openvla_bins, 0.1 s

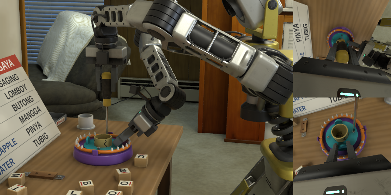R -80 124 1408, -73 61 31, 19 -24 95, 26. L -117 -31 1423, -1 96 28, 97 7 -22, 32. Base. Camera 522, 1 -97 -25

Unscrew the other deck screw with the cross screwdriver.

128 128 128 128 128 128 38 128 128 128 128 169 139 50 128 128 128
